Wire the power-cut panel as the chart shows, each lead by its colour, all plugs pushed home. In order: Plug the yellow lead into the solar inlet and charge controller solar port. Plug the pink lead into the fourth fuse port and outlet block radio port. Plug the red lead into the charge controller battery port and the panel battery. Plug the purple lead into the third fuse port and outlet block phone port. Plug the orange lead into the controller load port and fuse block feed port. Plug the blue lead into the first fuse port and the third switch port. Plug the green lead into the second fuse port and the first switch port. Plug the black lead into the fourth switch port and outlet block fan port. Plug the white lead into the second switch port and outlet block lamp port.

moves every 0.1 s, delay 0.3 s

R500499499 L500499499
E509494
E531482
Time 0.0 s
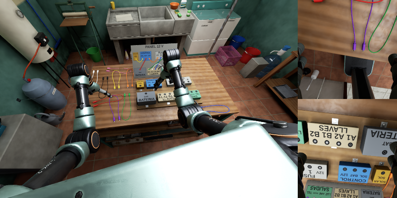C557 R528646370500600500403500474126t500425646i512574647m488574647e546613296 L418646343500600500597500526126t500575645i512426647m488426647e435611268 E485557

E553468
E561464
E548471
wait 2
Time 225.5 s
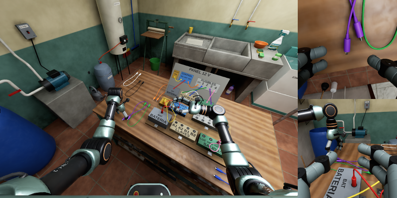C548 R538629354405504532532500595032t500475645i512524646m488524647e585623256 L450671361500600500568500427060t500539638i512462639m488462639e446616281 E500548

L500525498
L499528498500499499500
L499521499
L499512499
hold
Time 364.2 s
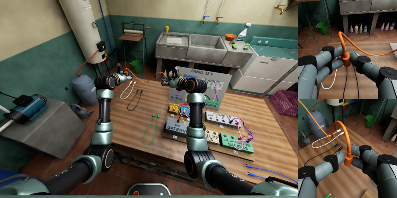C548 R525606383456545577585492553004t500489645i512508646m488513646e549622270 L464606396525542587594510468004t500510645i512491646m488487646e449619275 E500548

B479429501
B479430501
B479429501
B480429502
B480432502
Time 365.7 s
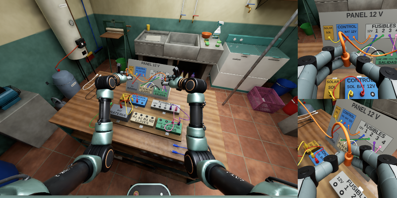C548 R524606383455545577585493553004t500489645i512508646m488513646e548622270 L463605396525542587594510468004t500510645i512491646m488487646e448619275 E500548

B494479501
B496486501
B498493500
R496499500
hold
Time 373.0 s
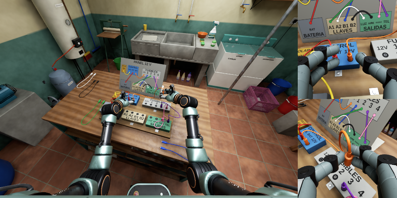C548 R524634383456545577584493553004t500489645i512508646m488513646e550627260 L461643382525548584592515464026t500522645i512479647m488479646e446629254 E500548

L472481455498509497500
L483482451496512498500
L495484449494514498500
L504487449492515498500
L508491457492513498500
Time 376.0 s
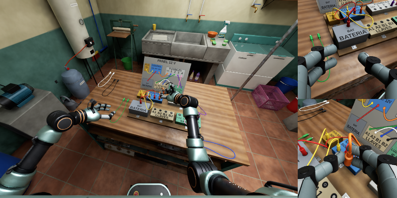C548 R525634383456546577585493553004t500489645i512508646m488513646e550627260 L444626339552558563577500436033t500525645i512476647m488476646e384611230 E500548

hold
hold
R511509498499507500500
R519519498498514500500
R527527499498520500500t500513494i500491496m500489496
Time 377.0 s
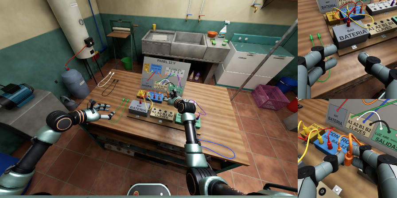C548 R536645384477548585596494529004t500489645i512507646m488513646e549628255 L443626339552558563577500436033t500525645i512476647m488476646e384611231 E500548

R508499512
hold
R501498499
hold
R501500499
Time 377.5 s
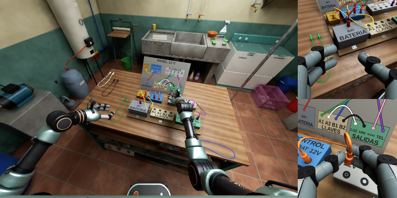C548 R547652394494546589599493510003t500490644i512507646m488513647e552626262 L443626339552558563577500436033t500525645i512476647m488476646e384611230 E500548

R500504500497499498500
R499510500494498496500
R498515499492498496500
R498519498492498496500
R499516499494498497500
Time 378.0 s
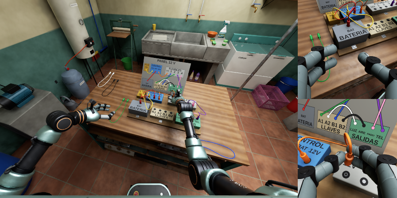C548 R547653394494547588599492511003t500490644i512507646m488513647e552626263 L443626339552558563577500436033t500525645i512476647m488476646e384611230 E500548

R500511499
R501505499499500500500
hold
R501499499
hold
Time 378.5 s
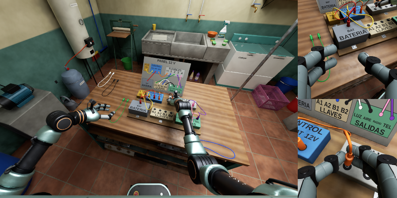C548 R546661394494557582598488515003t500490644i512507646m488513647e552624266 L443626339552558563577500436033t500525645i512476647m488476646e384610230 E500548

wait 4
R501499499
hold
hold
R501500499
R501502499
R500504499
R500505499
R500505499
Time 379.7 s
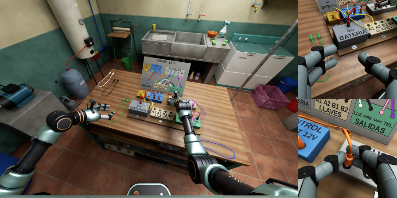C548 R546662394494557582598488515003t500490644i512507646m488513647e552624267 L443626339552558563577500436033t500525645i512476647m488476646e384610230 E500548

R501506498
R501507498
R501509498
R501511498
R501512498
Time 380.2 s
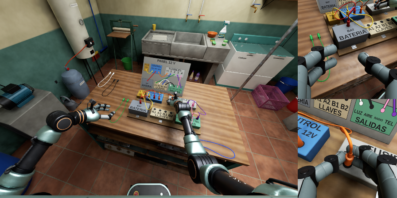C548 R546664395494556582598488515003t500490644i512507646m488513647e552624267 L443626339552558563577500436033t500525645i512476647m488476646e384611231 E500548

R501514497
R501514497
R501512498498500500500
hold
hold
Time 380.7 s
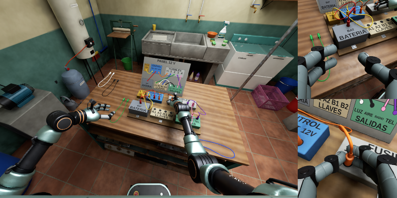C548 R546666395494556583598488515003t500490644i512507646m488513647e552624268 L443626340552557563577500436033t500525645i512476647m488476646e384611231 E500548

R501505498499500500500t500514493i500489495m500486494 L496502507502501505500t500508500i500492500m500492500
R501500499500500500500t500505497i500498498m500493497 L489504515504501510500t500514500i500486500m500486500
R501499500t500494500i500509500m500502499 L484507521505501514500
Rt500489501i500513501m500506500 L481508524506502517500
Rt500488502i500514501m500507500 L479509527506503520500
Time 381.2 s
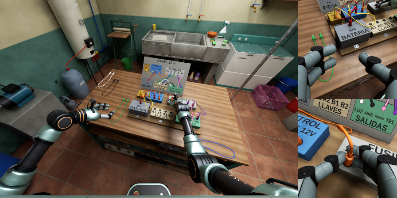C548 R546666395495556583598487515003t500490644i512507646m488514646e552624268 L442627342550559564576505435039t500529645i512473647m488473646e385612232 E500548

R501497497m500506501 L479509527504504521500
R501488487t500497501i500503501m500503501 L481509526502505521500
R502476476 L484509525501506521500
R502460471t500501500i500499500 L488509523500507521500
R501450472500498500500m500499500 L492508521498508520500
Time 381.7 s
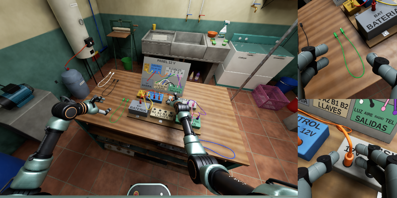C548 R546665394495556583598487515025t500478645i512521646m488520646e552624266 L430632355533567567565535433060t500539645i512462647m488462646e394618241 E500548

R493457476497491502500 L496507520496509520500
R484474480494481504500t500496500i500504500m500503500 L500506519495510519500
R477494480493472506500 L506505517494512517500
R474507476494466509500t500497500 L510502515492513516500
R476509472498464512500 L514499512492514515500
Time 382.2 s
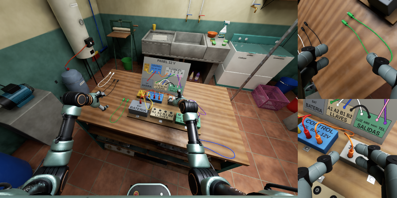C548 R543645379483559579596491528025t500478646i512520646m488521647e553629256 L425638369515579559534552422060t500539645i512462647m488462646e413622261 E500548

R481503469501465514500 L516497509492514514500
R489493469505468517500 L517495507492514513500
R496484470509471519500 L518493506492515511500
R507476473513476521500 L519491504492515510500
R517468476516480523500 L520490503491515510500
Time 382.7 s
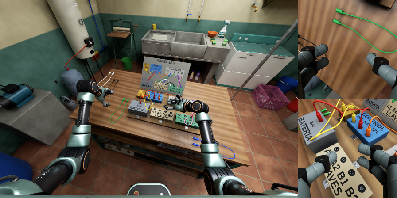C548 R531647366435554554567506574032t500475646i512524647m488524647e566628255 L431638374507589546502546411060t500539645i512462647m488462646e425620273 E500548

R522466482516486522500 L519489502492513508500
R521471488513492518500 L515491501494510506500
R515479492509496512500 L509494500497507504500
R506490496504498506500 L503497499
hold
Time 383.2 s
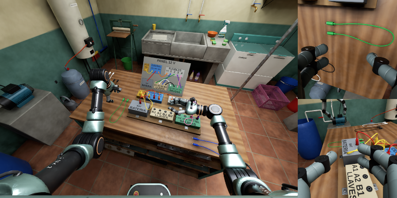C548 R537631353406510533533502594032t500475646i512524647m488524647e585624254 L441634376501595530470529409060t500539645i512462647m488462646e439611286 E500548

hold
hold
hold
hold
R499499499 L500500498
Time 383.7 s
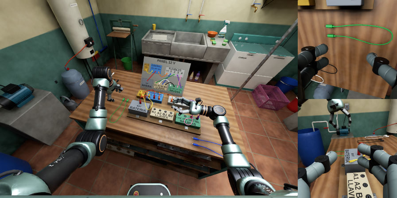C548 R539628352405504531531500595032t500475646i512524647m488524647e586623254 L442633376500596529467528410060t500539645i512462647m488462646e441611287 E500548

L499500498
hold
hold
hold
Lt500502501i500498501m500498501
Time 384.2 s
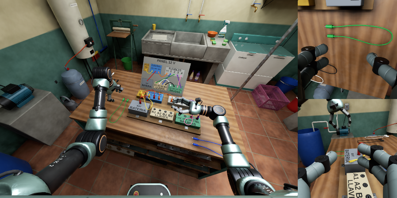C548 R538628352405504531531500595032t500475646i512524647m488524647e586624254 L442634376500596529467528410060t500539645i512462647m488462646e441611287 E500548

Lt500511503i500489502m500489502
Lt500523503i500478502m500481502
Lt500528501i500469500m500470501
Lt500525498i500477499m500473498
Lt500514497i500484497
Lt500509498i500493498m500492498
hold
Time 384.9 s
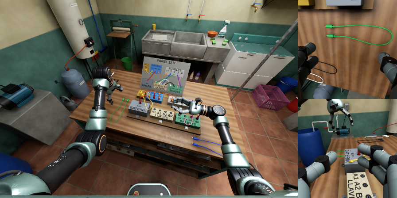C548 R538628352405504531531500595032t500475646i512524647m488524647e586624254 L442634376500596529467528410109t500564648i512437649m488439649e441611287 E500548

Lt500502500
B499498500
Lt500499500 B498494500
B495487500
B493479500
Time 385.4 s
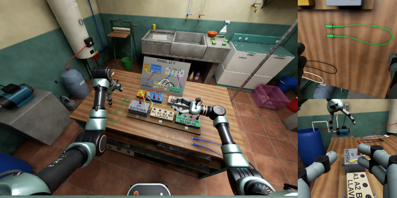C548 R538628352405504531531500595032t500475646i512524647m488524647e586624254 L442634376500596529467528410126t500576646i512426647m488426647e441611287 E500548

L503498498 B490471500
B488464500
B485458501
B484452501
B482448500
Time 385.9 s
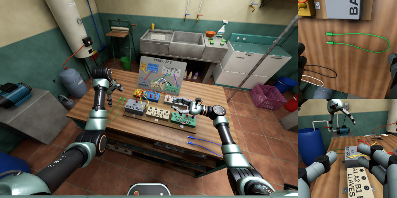C548 R539628352405504531531500595032t500475646i512524647m488524647e587624254 L442634376500596529467528410126t500575646i512426647m488426647e442611286 E500548

B480443500
B479440500
B478435501
B477432501
B476431500
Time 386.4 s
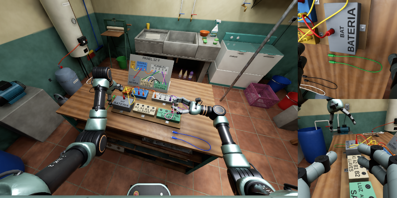C548 R539628352405504531531500595032t500475646i512524647m488524647e583624255 L442634376500596529467528410126t500575646i512426647m488426647e438611287 E500548

B476432500
B476432500
B476431501
B477434501
B478436500
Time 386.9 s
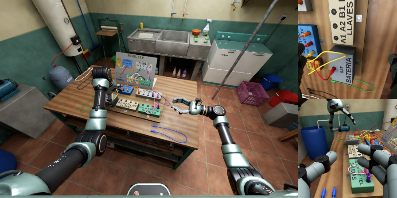C548 R538628352405503531531500595032t500475646i512524647m488524647e582624256 L442633376500596529467528410126t500575646i512426647m488426647e437611288 E500548

B479439500
B480442500
B482448500
B483453500
R497499499 B485459501
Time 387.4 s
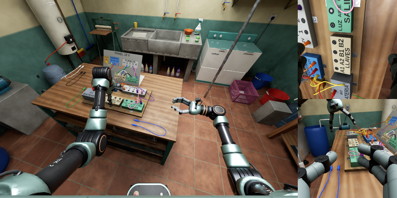C548 R538628352405503531531500595032t500475646i512524647m488524647e583624255 L442633376500596529467528410126t500575646i512426647m488426647e437611288 E500548

B488465501
B491472500
L498500500499500500500 B493478500
B495485500
B498493500
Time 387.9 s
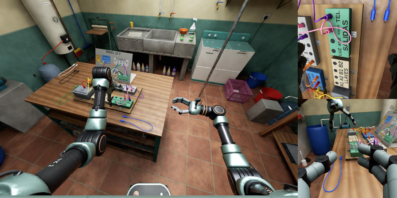C548 R538628353405503531531500595032t500475646i512524647m488524647e585624255 L441633377500596529467528410126t500575646i512426647m488426647e440611287 E500548

hold
hold
hold
L500499498
hold
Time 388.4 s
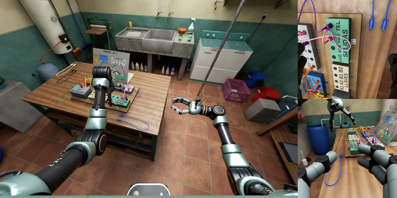C548 R538628352405504531531500595032t500475646i512524647m488524647e586624254 L442634377500596529467527409126t500575646i512426647m488426647e441610287 E500548

hold
hold
hold
L498509492497500500500t500498500i500502500m500502500
L498520483494500500500t500490500i500510500m500510500
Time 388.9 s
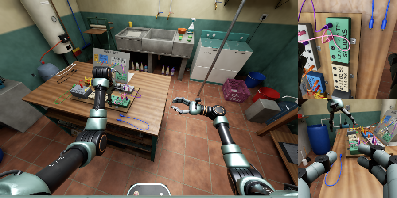C548 R538628352405503531531500595032t500475646i512524647m488524647e586624254 L442633376500596529467527410126t500575646i512426647m488426647e441611287 E500548

L498531475491500500500t500489500i500512500m500512500
L497536471489500500500t500490499i500511499m500511499
L496540469489500500500t500492499i500511499m500510499
L497541470489500500500t500493500i500511500m500511500
L497543472490500500500t500494500i500513500m500512500
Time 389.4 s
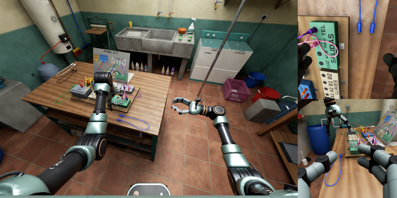C548 R538628352405504531531500595032t500475646i512524647m488524647e586624254 L441646367500599516467515407109t500564646i512438647m488438647e440615282 E500548

L497542476492500500500t500494500i500513499m500513500
L498534484495500500500t500493500i500512495m500512496
L499525491t500492500m500511492
L500513496t500492500i500506494m500506494
Lt500491497m500503495
